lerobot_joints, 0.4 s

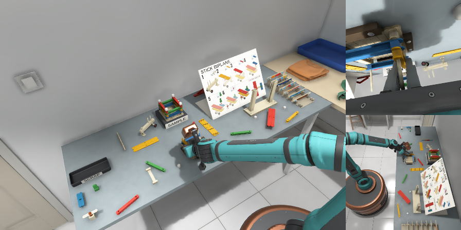R joints -6 -9 132 -64 24 81, 651 -22 50, 70 -30 -65, 39 92 0, 11. Base. Camera 214 519 902, 51 -53 -67, -77 -63 -9
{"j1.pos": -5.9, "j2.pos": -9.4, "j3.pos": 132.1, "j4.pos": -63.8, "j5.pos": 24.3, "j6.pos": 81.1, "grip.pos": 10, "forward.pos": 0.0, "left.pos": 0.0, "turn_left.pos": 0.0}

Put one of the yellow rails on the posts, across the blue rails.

{"j1.pos": -5.6, "j2.pos": -9.4, "j3.pos": 132.1, "j4.pos": -63.5, "j5.pos": 23.7, "j6.pos": 80.3, "grip.pos": 26, "forward.pos": 0.2, "left.pos": 0.1, "turn_left.pos": 0.0}
